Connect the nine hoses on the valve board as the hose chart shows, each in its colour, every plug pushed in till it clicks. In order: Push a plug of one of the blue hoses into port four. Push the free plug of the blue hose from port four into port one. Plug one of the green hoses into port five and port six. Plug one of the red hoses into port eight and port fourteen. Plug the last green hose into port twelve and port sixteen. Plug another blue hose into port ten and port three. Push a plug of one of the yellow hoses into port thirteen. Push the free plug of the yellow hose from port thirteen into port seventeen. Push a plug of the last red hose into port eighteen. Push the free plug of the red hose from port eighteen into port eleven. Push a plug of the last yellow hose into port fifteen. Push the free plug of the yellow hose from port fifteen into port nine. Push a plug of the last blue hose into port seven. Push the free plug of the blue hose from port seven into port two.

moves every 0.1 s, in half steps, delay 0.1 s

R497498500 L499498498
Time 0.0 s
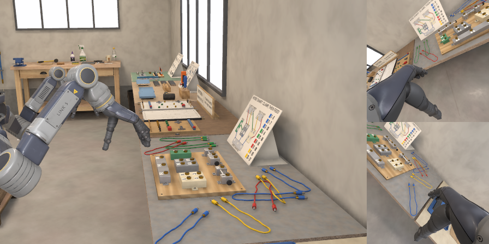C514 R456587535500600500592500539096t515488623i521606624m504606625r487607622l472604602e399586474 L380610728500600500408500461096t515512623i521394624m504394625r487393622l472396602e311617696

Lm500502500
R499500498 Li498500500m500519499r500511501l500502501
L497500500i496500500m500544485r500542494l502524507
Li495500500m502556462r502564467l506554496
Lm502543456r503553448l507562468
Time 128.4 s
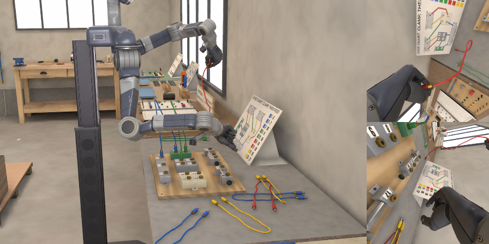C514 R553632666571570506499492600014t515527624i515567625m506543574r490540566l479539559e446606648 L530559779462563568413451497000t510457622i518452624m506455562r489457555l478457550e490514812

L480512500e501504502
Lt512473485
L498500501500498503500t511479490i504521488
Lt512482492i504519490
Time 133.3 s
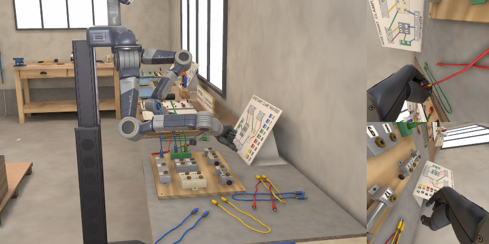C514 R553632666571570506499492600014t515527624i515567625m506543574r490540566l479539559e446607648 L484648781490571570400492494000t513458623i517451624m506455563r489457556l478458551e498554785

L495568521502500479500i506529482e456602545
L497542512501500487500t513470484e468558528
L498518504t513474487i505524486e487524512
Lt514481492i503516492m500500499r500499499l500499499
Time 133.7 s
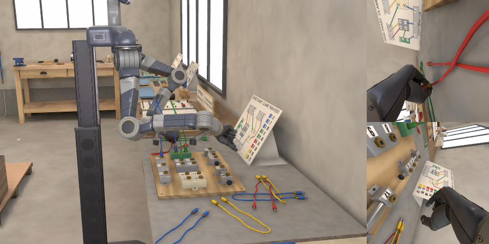C514 R553632666571570506499492600014t515527624i515567625m506543574r490540566l479539559e446606648 L484663785501570571400508494000t511457622i518452624m506455563r489457556l478458551e490576793

Lt512487495i501510495
Li502511495
hold
Lt506492497i501508497
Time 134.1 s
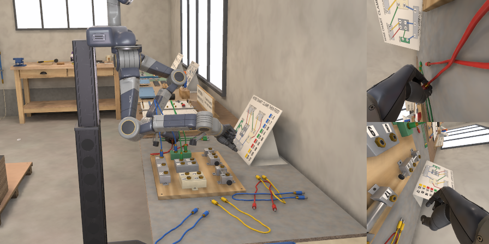C514 R553632666571570506499492600014t515527624i515567625m506543574r490540566l479539559e446607648 L484664785502571571400508494000t513458623i517450625m507455562r490456555l478457550e489577793

Lt501499500i500502500
Lt499502500i499499500
L498500501t500503500i499498499
Lt501503500i499497499
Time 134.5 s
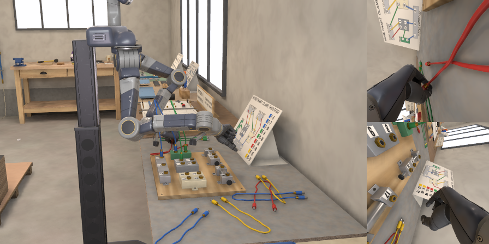C514 R553632666571570506499492600014t515527624i515567625m506543574r490540566l479539559e446607648 L484664785502571571400508494000t512460623i517449625m507455562r490456555l478457550e489577793

Lt502506500i499492500m500500502r500501502l500501501
Lt502513501i499485501m500500504r500501504l500501503
Li499486501m500503506r500502507l500502504
Lt501509501m500500505r500501504l501502506
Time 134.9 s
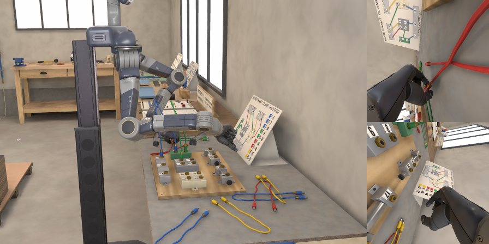C514 R553632666571570506499492600014t515527624i515567625m506543574r490540566l479539559e446607648 L484664785502571571400508494000t513464623i516444624m507455563r490457556l477458551e489577793

Li499496500m500500503r500503504l501501503
Lm500500502r500501504l502502504
Lt501501500m500500502r500501505l501501503
Li500499500m500500502r500500502
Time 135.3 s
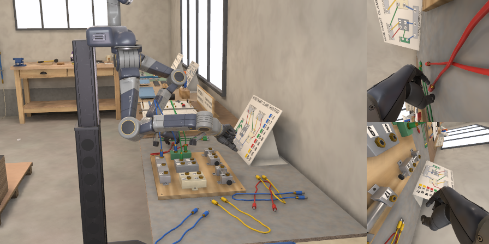C514 R553632666571570506499492600014t515527624i515567625m506543574r490540566l479539559e446607648 L484664785502571571400508494016t514475624i515432625m507456569r490460563l478460556e489577793

Lm500500502r500500502
Lm500500502l500500501
Lm500500502
L498498501m500500502
L498492501m499500502
L498484501m499500502
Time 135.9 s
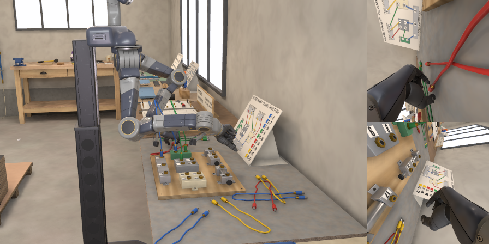C514 R553632666571570506499492600014t515527624i515567625m506543574r490540566l479539559e446607648 L484664785502571571400508494017t515475624i515431625m507457572r490460566l478461560e489577793

L498474501
L498468501m500500501
L498466501
L497470502
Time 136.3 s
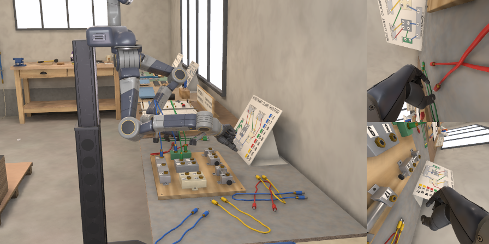C514 R553632666571570506499492600014t515527624i515567625m506543574r490540566l479539559e446607648 L484659785502571571400508494017t515475624i515430625m506457574r490460566l478461560e491574795

L497478502
L498488501
L498494501
hold
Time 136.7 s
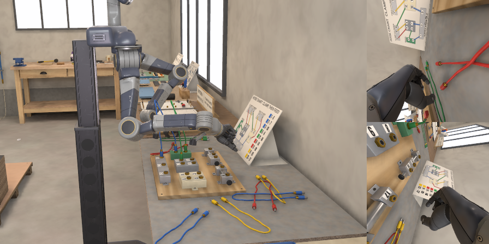C514 R553632666571570506499492600014t515527624i515567625m506543574r490540566l479539559e446607648 L484654785502571571400508495017t515475624i515430625m506457574r490460566l478461560e492571796

hold
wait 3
L498502501
hold
hold
